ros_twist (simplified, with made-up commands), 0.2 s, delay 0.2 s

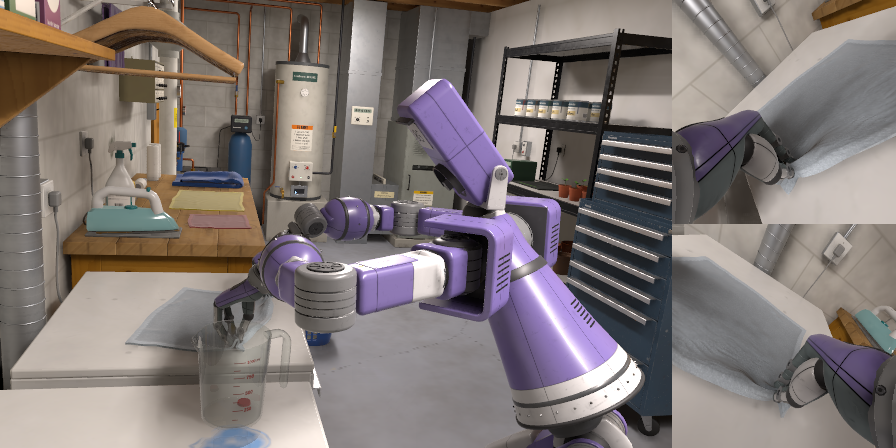R 627 86 28, 0 0 -100, 87 50 0, 0, tips 15 36 125, 21 51 126, 3 51 126, -12 47 122. L 490 345 27, 0 0 -100, -90 -43 0, 0, tips 15 -36 125, 22 -50 126, 4 -51 125, -13 -47 122. Camera -287 1170 529, 54 -82 -21, -83 -56 7

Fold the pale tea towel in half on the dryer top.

right_twist: {linear: {x: -0.145, y: -0.029, z: 0.002}, angular: {x: -0.01, y: 0.02, z: -0.31}}
right_gripper: {position: 0.000}
right_thumb: {thumb_x: 0.000, thumb_y: 0.000, thumb_z: 0.000}
right_index: {index_x: 0.000, index_y: 0.000, index_z: 0.000}
right_middle: {middle_x: 0.000, middle_y: 0.000, middle_z: 0.000}
right_ring: {ring_x: 0.000, ring_y: 0.000, ring_z: 0.000}
left_twist: {linear: {x: -0.061, y: -0.013, z: 0.000}, angular: {x: 0.01, y: -0.01, z: -0.31}}
left_gripper: {position: 0.000}
left_thumb: {thumb_x: 0.000, thumb_y: 0.000, thumb_z: 0.000}
left_index: {index_x: 0.000, index_y: 0.000, index_z: 0.000}
left_middle: {middle_x: 0.000, middle_y: 0.000, middle_z: 0.000}
left_ring: {ring_x: 0.000, ring_y: 0.000, ring_z: 0.000}
